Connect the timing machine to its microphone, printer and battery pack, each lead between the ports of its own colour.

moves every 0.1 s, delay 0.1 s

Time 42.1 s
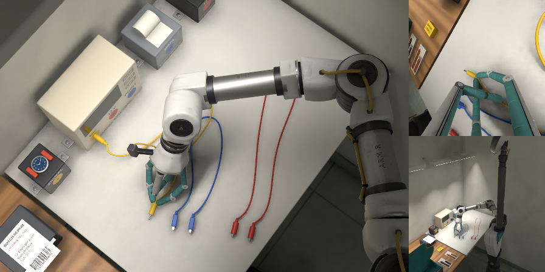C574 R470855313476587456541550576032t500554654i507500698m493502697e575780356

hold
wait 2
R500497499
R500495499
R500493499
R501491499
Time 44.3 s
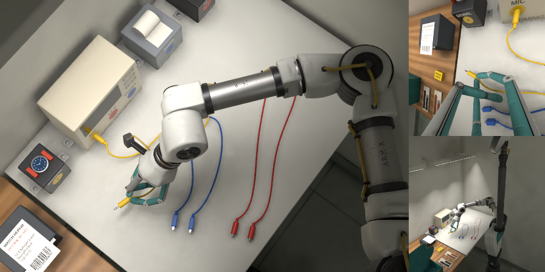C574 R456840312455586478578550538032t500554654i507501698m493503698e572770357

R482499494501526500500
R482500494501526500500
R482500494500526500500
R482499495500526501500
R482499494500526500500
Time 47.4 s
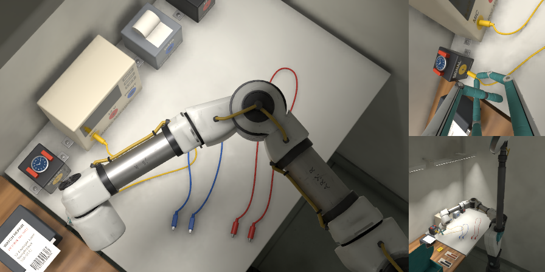C574 R424845316464585538559552438032t500554654i507501698m493503698e523763336

R495499502501500500500
R496499502
R496499501
R497499501
R497499501
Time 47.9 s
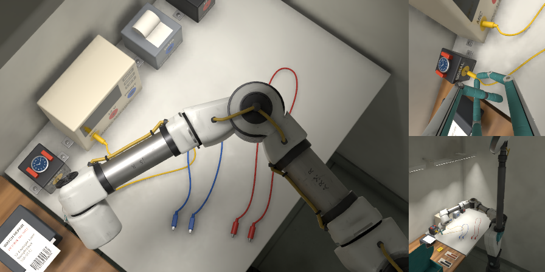C574 R422845317464585539558553439033t500554654i507502698m493504698e522763336

hold
hold
hold
R498497501
R497496502
hold
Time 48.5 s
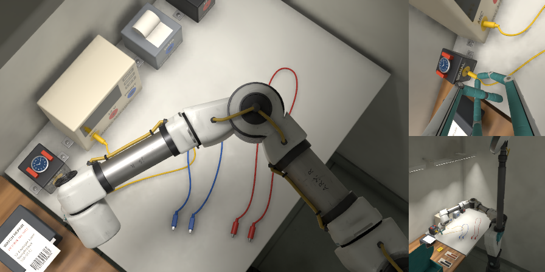C574 R422845318464585539559553438034t500554654i507503698m494506698e522763336

R497497501
hold
R498498500
hold
hold
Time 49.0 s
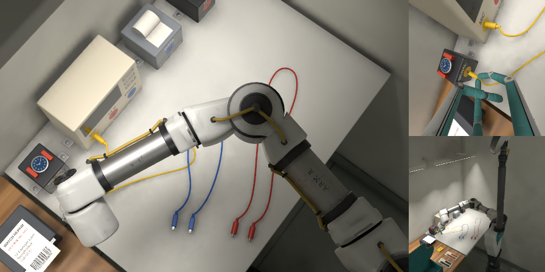C574 R421844318464585538559553438035t500554654i507505698m494507698e521763335

R497498501
R496498502
R495498503
R494499503
R496499502
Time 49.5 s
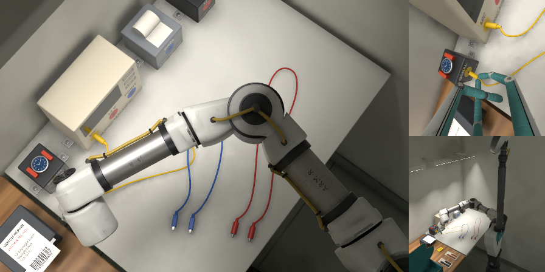C574 R421844319464585539559553438035t500554654i507505698m494507698e521763335

hold
hold
R501501500
R503502497
R504503497
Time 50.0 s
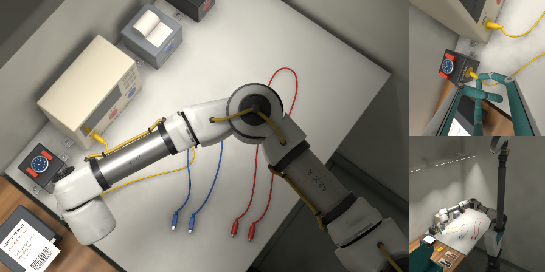C574 R420844319464585538559553438036t500554654i507506698m494508698e521763335

hold
hold
hold
hold
hold
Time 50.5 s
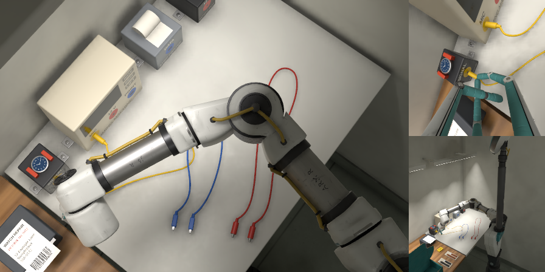C574 R421845318464585539558553439033t500554654i506503698m493506698e521763336

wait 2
Ri509505500m493504500
Ri516509500m488507500
Ri515509499m483510500
Ri508504501m493504501
Ri497498501m502497501
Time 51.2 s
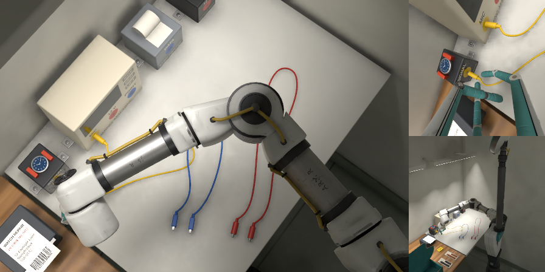C574 R421845318464585539558553439051t500554654i519511697m483512698e522763336

Ri494496502m507495501
Ri494497501m505496501
Ri497498501
hold
Rm501499500
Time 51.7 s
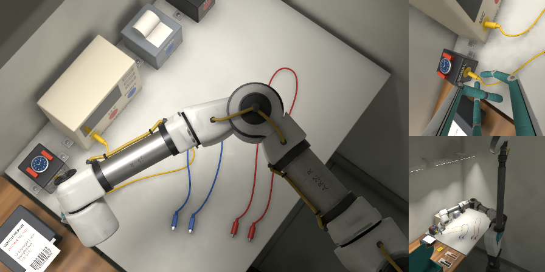C574 R421845318464585539558553439044t500554654i514508699m486509700e521763336

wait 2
R501499499499495500500
R501500499499491499500
R501501500498487498500
R501502500498486498500
hold
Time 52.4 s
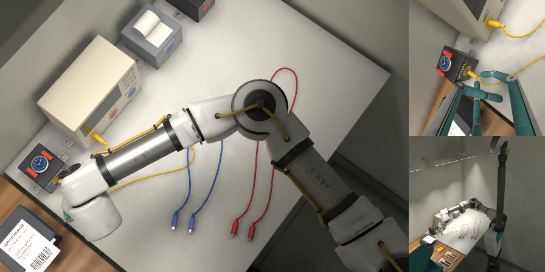C574 R421845318462586534565551443044t500554654i514508699m487508699e524764337

R501500499499494499500
hold
hold
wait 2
Ri492495500m508495500
hold
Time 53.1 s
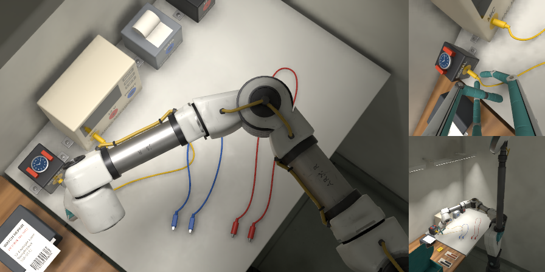C574 R421846318460587530569550448044t500554654i514508699m487508699e526765339

hold
Ri495498500
Ri492497499m506497499
Ri490496497m508497498
Ri488495496m510496497
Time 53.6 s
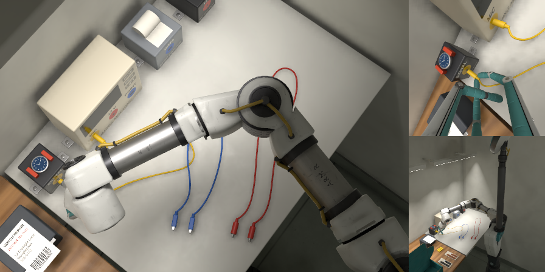C574 R421846318460587530569550448035t500554654i508504701m492504700e526765339

Ri487495494m512496495
Ri485495492m514495494
hold
hold
hold
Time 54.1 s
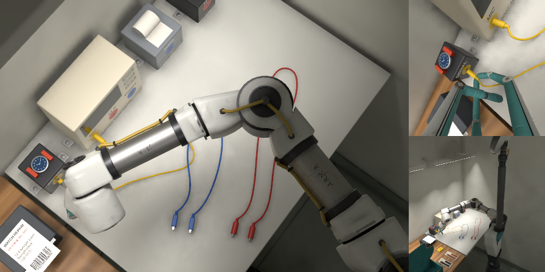C574 R421846318460587530569550448032t500554654i507503699m493503700e526765339

R498499500
R497499501
R496499501i499501501m502501500
Ri498501502m503501500
Ri497499502m504499499
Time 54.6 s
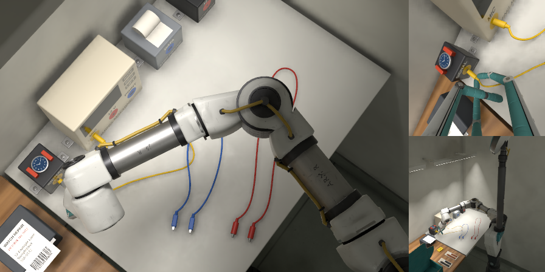C574 R421846318461587530569550448034t500554654i507504699m493504700e526765339

Ri494496500m506496498
Ri491492497m507492496
Ri490489494m507490496
hold
hold
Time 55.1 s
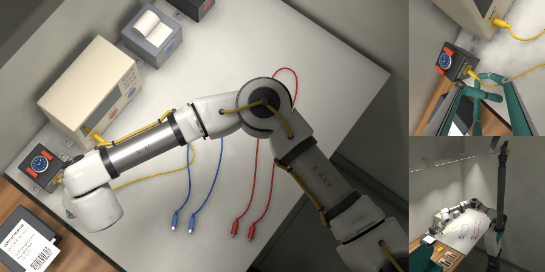C574 R420846318461587530569550448033t500554654i507505701m494504699e525765339

Ri489493492m514493491
Ri487492491m516492490
hold
Ri489492494m512493494
Rm511493495
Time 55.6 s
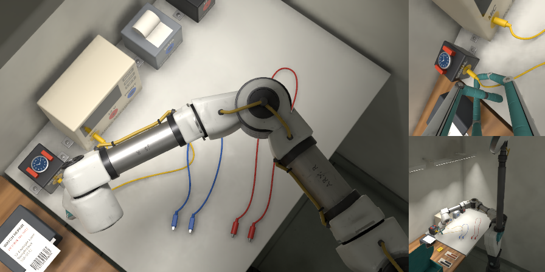C574 R420847318461587530569549448029t500554654i504503697m497502696e525765339

Ri490491495
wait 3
Ri509505502m483510502
Rm481511502
Ri514506502m479511502
Ri511504501m494503501
Ri502501500m505497501
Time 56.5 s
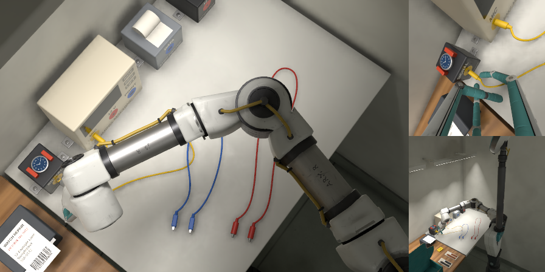C574 R420846319460587530569550448047t500554654i512507700m481510698e525765339

Ri496498500m509495501
Rm508496501
hold
hold
hold
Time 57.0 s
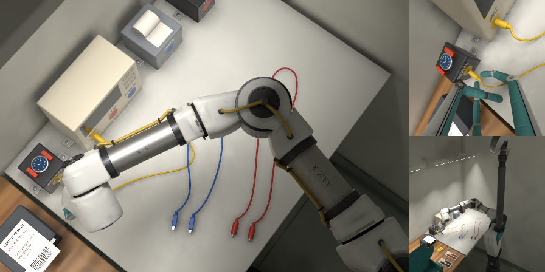C574 R420846319460587530569550448045t500554654i514508700m485508699e525765339

R503497498
R505496497
R505495497
hold
hold
hold
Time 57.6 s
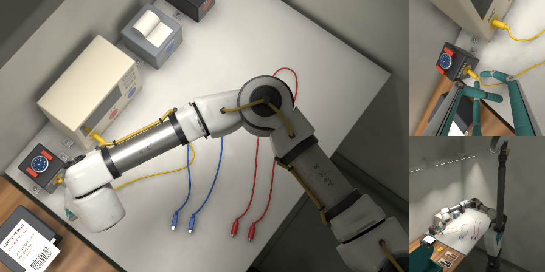C574 R421845318460587530569550448044t500554654i514508700m486507700e526764339

Ri491495500m508496500
hold
R500499498
Ri495498499m504498500
Ri493497497m507497498
Ri491496495m509495497
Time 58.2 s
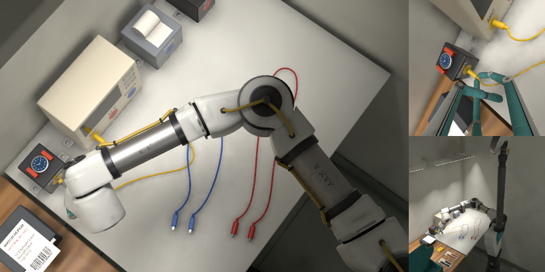C574 R421845318460587530569550448035t500554654i508504701m491505701e526764339

Ri488495494m511495496
Ri487495494m513495495
Ri485496494m515495494
Ri484496494m517496493
hold
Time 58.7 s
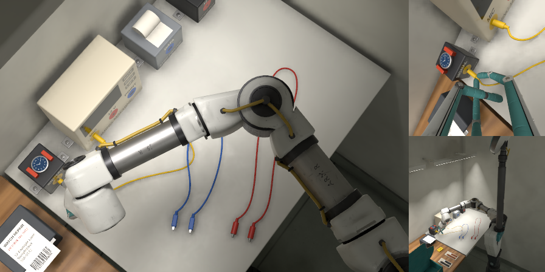C574 R421845318460587530569550448033t500554654i507503699m493503700e526764339

hold
R498499501
R497499502
hold
hold
Ri497499501m503498500
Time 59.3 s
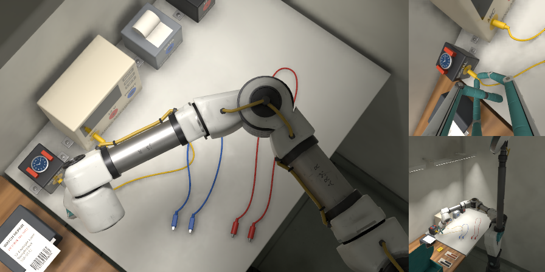C574 R421845318461587530569550448034t500554654i507504699m493504700e526764339

Ri495498501m504497499
Ri493497500m506496498
Ri490495497m508493497
Ri484491491m516490491
Ri482489490m519488489
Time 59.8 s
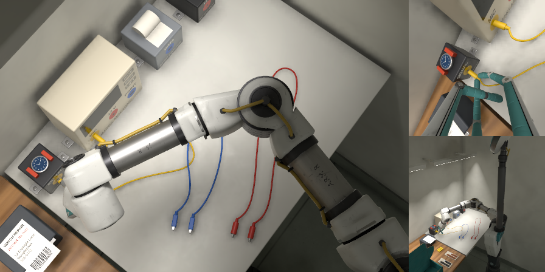C574 R421845318461587530569550447035t500554654i508505702m492505701e526764339

Ri483491492
Ri483494493m518493492
Rm517495493
Ri482495493
hold
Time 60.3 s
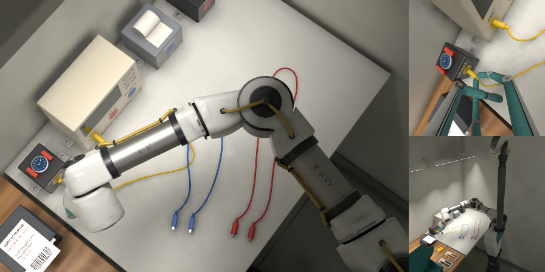C574 R421845318461587530569550447033t500554654i508502700m493501698e526764339

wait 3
R497498501
R495498502
R494497502
R494497503
R494497503
hold
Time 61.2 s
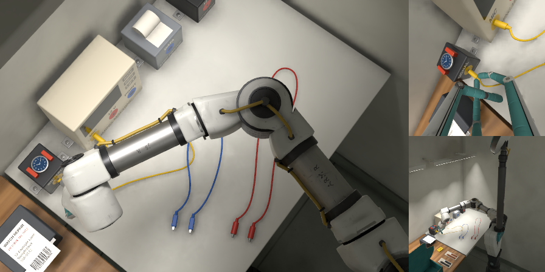C574 R420845318461587530569549448034t500554654i508505700m493504698e525764339

hold
hold
R495498504
R494498505
R493497506
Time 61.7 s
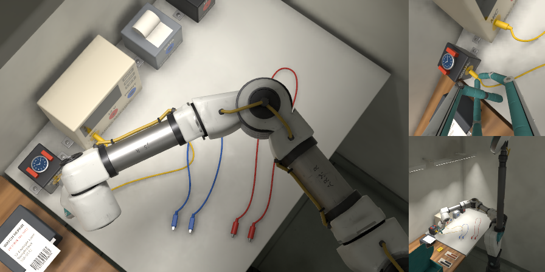C574 R420845318461587530570549448035t500554654i508506700m493505698e525764338

R492497507
hold
hold
hold
hold
R493498506
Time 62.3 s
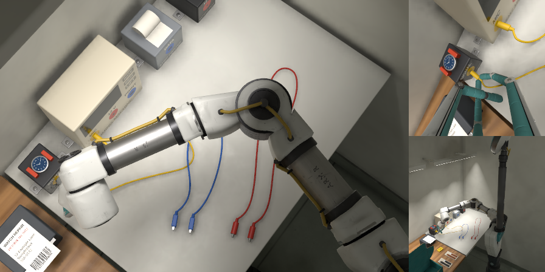C574 R419844319461587529570549447038t500554654i508510700m493508698e525765338

R492498507
R490497508
R491496507
hold
hold
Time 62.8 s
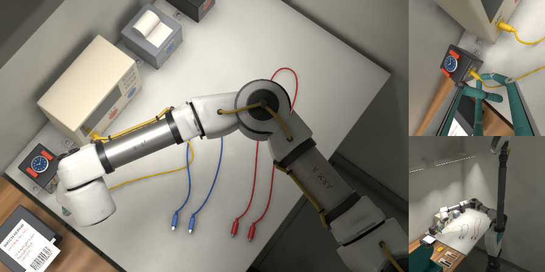C574 R418844320461587529570549447041t500554654i508512701m494511699e524765338

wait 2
R497499503
R500501501
R503502498
R505503496e503498502
R506502495
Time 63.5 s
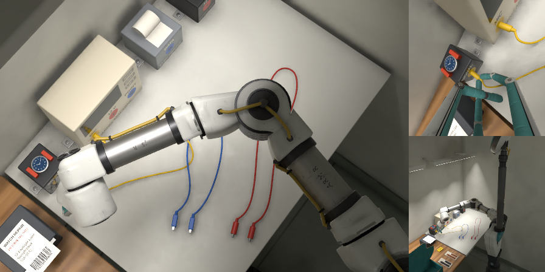C574 R418844320461587530570549447039t500554654i508511701m494510699e525765338

R506501495
R505500496
hold
hold
hold
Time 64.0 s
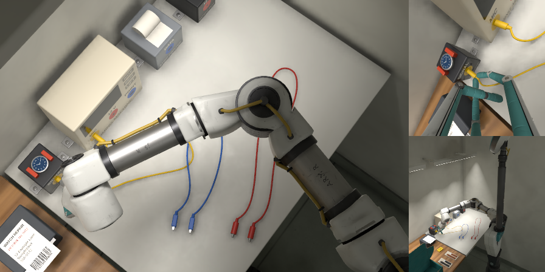C574 R420845319460587530569550448032t500554654i508501700m493500698e525764339

hold
Ri503502500m493504500
Ri505503500m490506500
Ri506505500m487508500
Ri503503500m495503500
Ri499501500m504500501
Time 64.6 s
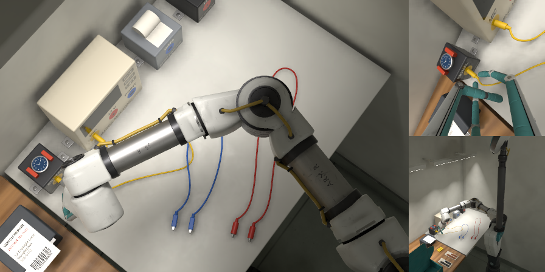C574 R420845318460587530569550448044t500554654i513504699m482506698e526764339

Ri497500500m508499502
hold
Rm504500501
Ri499501500
hold
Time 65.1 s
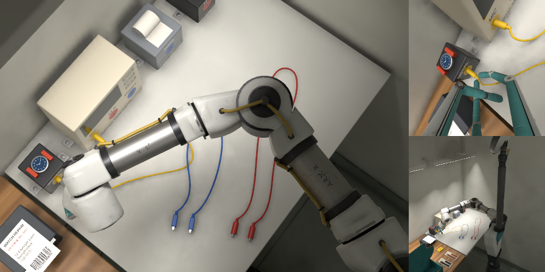C574 R420845318460587530569550448038t500554654i510505699m489506700e526764339

hold
R506487494
R513477489500499500500
R523470485500496500500
R530472483499491500500
R530481488498485499500
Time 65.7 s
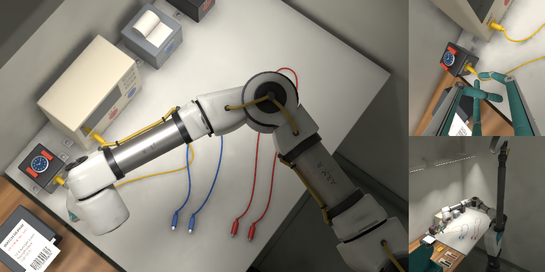C574 R425839316460587529570550449038t500554654i510506699m490506700e528761340

R528490494497480498500
R525496499496476497500
R523498501496474497500
R522499501496474498500
R522499501496474498500
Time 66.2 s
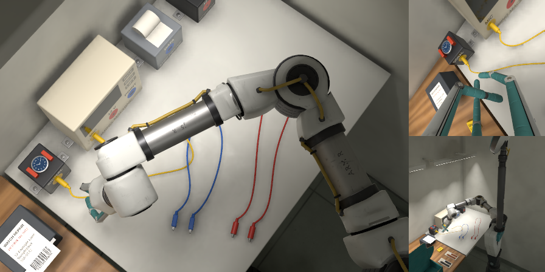C574 R435836313456589514583546469038t500554654i510506699m490506700e541761348

R522499502496474498500
R522499502496474498500
R521499502496474498500e530511510
R521500502496474498500
R520499502496473497500
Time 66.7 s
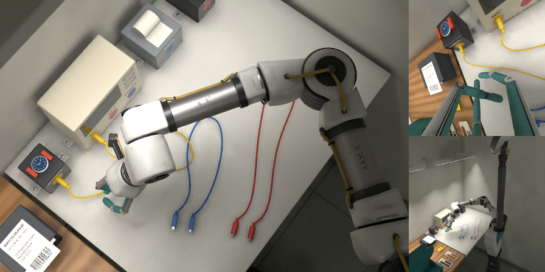C574 R443836313457590493590543497038t500554654i510506699m490506700e554765353

R521500501496473497500
R520499501496473498500
R520500501496474498500
R520499501496474498500
R520500501496474498500
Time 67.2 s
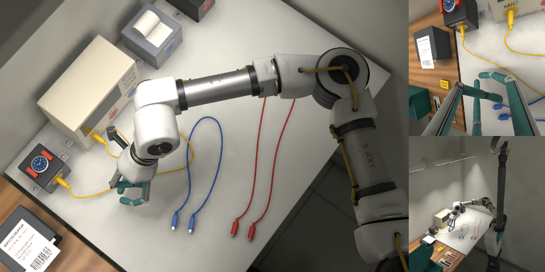C574 R452837313466591475588540527038t500554654i510506699m490506700e562770355

R520500500496473498500
R520500501496473498500
R520500500496473497500
R519500500496474497500
R519500500496474497500
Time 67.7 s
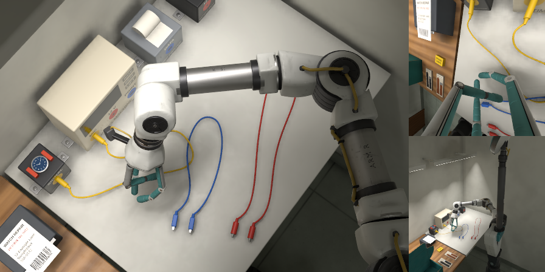C574 R461837313481590460574540554038t500554654i510506699m490506700e563774355

R519500500496474498500
R521504499496474498500e492503498
R523507499496474498500
R525512499497475497500
R526516499497476498500
